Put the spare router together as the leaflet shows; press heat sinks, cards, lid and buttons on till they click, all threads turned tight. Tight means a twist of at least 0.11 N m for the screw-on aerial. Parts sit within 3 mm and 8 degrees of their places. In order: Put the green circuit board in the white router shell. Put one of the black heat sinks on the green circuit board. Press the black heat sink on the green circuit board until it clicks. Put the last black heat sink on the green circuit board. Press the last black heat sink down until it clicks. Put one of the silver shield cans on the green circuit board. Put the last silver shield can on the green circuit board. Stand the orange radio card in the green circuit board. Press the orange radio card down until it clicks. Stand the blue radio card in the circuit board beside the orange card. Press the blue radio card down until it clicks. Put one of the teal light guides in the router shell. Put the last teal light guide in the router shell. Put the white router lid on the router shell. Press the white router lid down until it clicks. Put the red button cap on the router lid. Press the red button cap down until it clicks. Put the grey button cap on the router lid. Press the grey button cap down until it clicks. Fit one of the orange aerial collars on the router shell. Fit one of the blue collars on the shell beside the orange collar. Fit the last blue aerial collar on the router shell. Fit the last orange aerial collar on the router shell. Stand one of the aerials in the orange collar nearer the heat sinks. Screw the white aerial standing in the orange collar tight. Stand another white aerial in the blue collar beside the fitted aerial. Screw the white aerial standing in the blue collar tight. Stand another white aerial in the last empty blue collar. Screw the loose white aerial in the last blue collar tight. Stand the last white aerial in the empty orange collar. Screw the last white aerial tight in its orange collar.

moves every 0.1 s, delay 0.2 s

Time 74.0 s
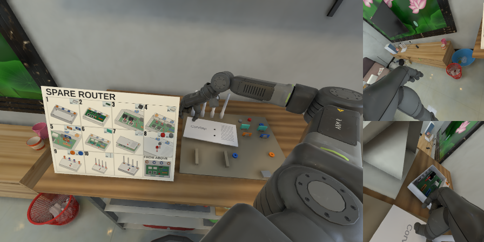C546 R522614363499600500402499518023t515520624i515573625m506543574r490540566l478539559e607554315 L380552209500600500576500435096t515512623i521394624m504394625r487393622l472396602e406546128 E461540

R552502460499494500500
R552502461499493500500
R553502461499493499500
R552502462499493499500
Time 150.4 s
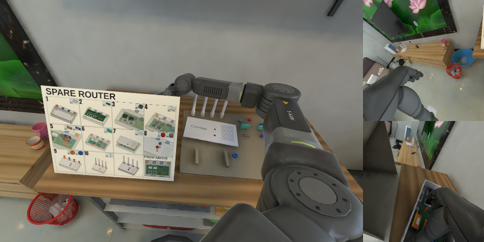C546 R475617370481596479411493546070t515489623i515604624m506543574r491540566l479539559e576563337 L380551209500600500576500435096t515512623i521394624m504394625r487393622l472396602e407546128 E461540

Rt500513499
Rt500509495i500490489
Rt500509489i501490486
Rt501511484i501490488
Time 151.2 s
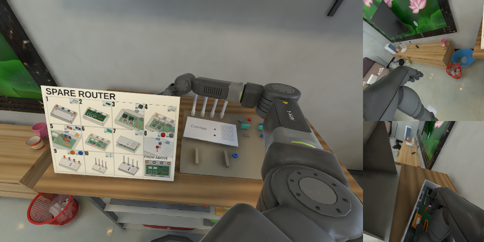C546 R475617370481596479411493546027t516517607i516576607m506543574r491540566l479539559e576563337 L380551209500600500576500435096t515512623i521394624m504394625r487393622l472396602e407546128 E461540

R500504499500499501500t500503500i501495499m500500497r500500497l500500498
R499511498500498502500t500502499i500499500m500501500r499500500l501500500
R499517498499497503500t500501500i499502501m500500501l500500501
R499520498499497503500
R499519498499498503500t500499500
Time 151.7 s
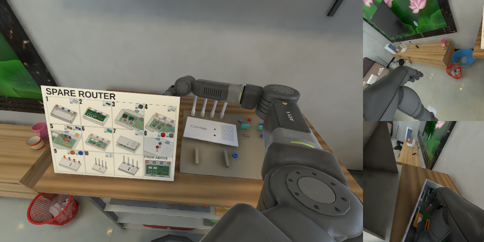C546 R474621369479595477410491543024t516519607i516574608m506544574r490540566l479539559e575565337 L380551209500600500576500435096t515512623i521394624m504394625r487393622l472396602e407546128 E461540

R499516498e498504500
R500511499
R501507500
R501506500
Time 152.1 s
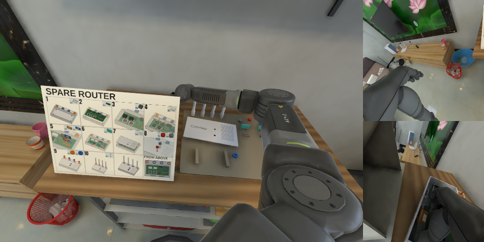C546 R474627368477595477410489542024t516520606i516575608m506543574r490540566l478539560e575568337 L380551209500600500576500435096t515512623i521394624m504394625r487393622l472396602e407546128 E461540

Rm500501501
R500501501t500498500
hold
hold
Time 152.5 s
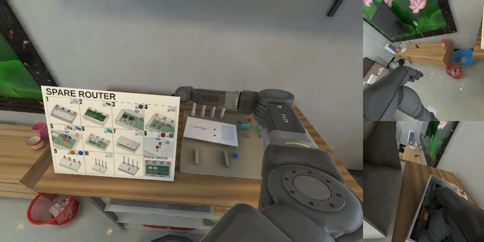C546 R474628368478595477410489542024t516520606i516575608m506543574r490540566l478539560e575568337 L380551209500600500576500435096t515512623i521394624m504394625r487393622l472396602e407546128 E461540

Rt501497501m500501502
R500502500500501502500m500502502
R499504500500503504500
R500506500499503503500t500497500
R500506501499502500500
R500505501t500496500
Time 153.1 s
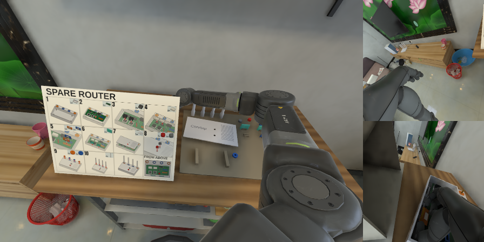C546 R474629368474594478412486544024t517520607i516575608m506543574r490540566l478539560e576569337 L380551209500600500576500435096t515512623i521394624m504394625r487393622l472396602e407546128 E461540

hold
hold
R500502501498500497500t499498500i500498500
R501502501497500496500t499499500i500498499m500501500
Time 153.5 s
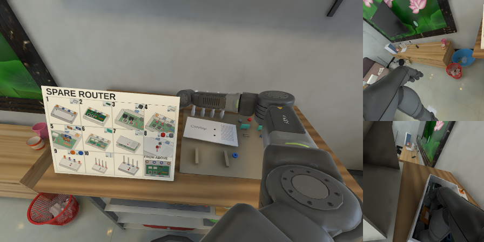C546 R474630368474594478412486545025t517520606i516575608m506543574r490540566l478539560e575569337 L380552209500600500576500435096t515512623i521394624m504394625r487393622l472396602e407546128 E461540

R501501501498500496500t499502500i500496499m500500498r500501498l501500498
Ri501496499m500500497r500500497l501500497
Rt500502499m500500497
Rt500503499i500497499m500500497r500500497l501500497
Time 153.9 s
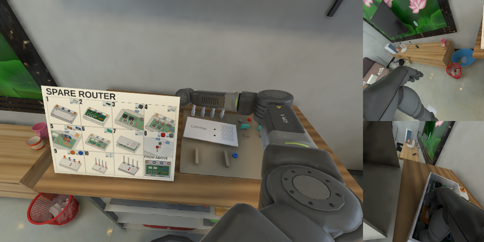C546 R474630368478595476411491545022t516521607i517572607m506543571r490540564l479539558e574568337 L380551209500600500576500435096t515512623i521394624m504394625r487393622l472396602e407546128 E461540

Ri500497500m500500497r500500497
Rt500502500i500498500m500500497l500501498
Rr500501498
hold
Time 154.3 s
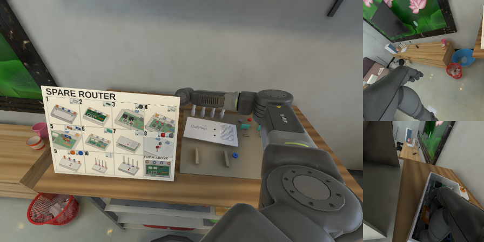C546 R474630368478595476411491545021t516522606i517572608m506544568r490540561l479539555e574568337 L380551209500600500576500435096t515512623i521394624m504394625r487393622l472396602e407546128 E461540

hold
R500498499
R500496499
R500494500
R500492501i501496499m500500501r500501500
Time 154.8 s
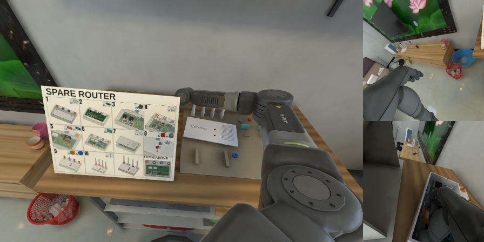C546 R474630368478595476411491545021t516522606i517572608m506544567r490541560l479540555e574568337 L380551209500600500576500435096t515512623i521394624m504394625r487393622l472396602e407546128 E461540

R500490501
R500488501
R501486500
R501485500
